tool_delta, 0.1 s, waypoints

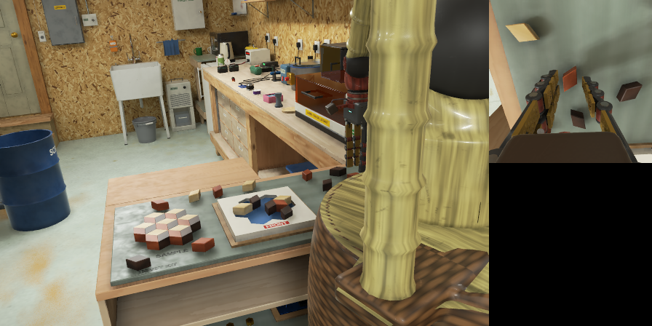R 290 428 1076, 0 100 0, 24 0 -97, 38. Base. Camera 499, -3 35 94, 100 7 0

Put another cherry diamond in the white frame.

R500500516500500499500 B500501500
